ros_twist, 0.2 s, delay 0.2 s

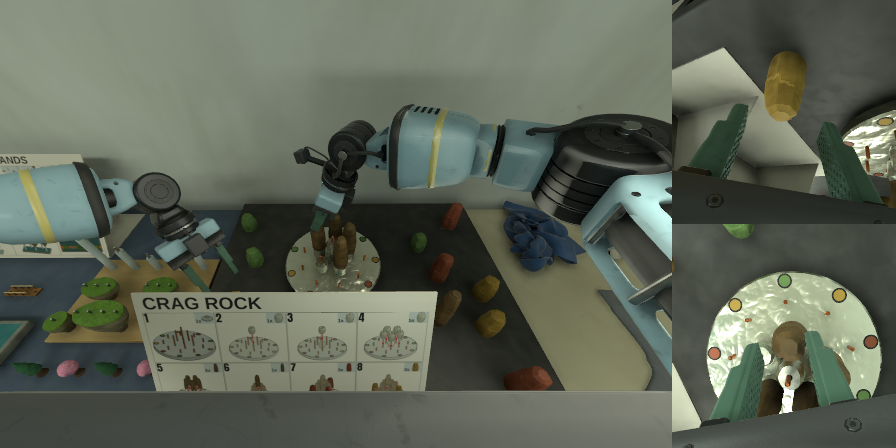R 529 41 169, 8 34 -94, 98 -20 1, 34. L 408 255 109, -32 -38 -87, 78 -63 -1, 56. Base. Head 0 46. Camera 128 0 567, 70 0 -72, 0 -100 0

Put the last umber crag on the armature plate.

right_twist: {linear: {x: -0.161, y: -0.160, z: 0.087}, angular: {x: 0.07, y: -0.01, z: 0.63}}
right_gripper: {position: 0.050}
left_twist: {linear: {x: 0.000, y: 0.000, z: 0.000}, angular: {x: 0.00, y: 0.00, z: 0.00}}
left_gripper: {position: 0.056}
cmd_vel: {linear: {x: 0.000, y: 0.000}, angular: {z: 0.00}}
head: {pan: 0.00, tilt: 0.00}
